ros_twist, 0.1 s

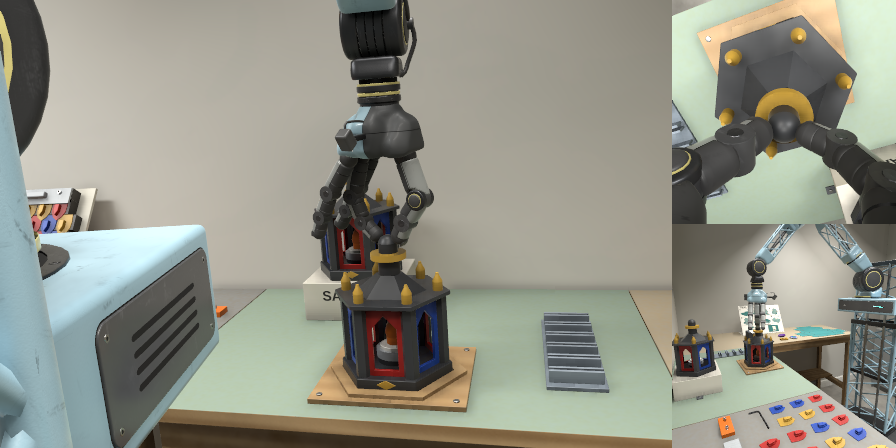R 696 -202 228, 2 1 -100, 50 86 2, 17, tips 0 -21 176, 30 101 174, 0 19 178, -30 103 173. Camera -205 -253 423, 97 13 -20, 12 -99 -8

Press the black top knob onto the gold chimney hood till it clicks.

twist: {linear: {x: 0.000, y: 0.000, z: 0.000}, angular: {x: 0.00, y: 0.00, z: 0.00}}
gripper: {position: 0.001}
thumb: {thumb_x: 0.000, thumb_y: 0.000, thumb_z: 0.000}
index: {index_x: 0.000, index_y: 0.019, index_z: -0.015}
middle: {middle_x: 0.000, middle_y: 0.000, middle_z: 0.000}
ring: {ring_x: 0.000, ring_y: 0.017, ring_z: -0.015}
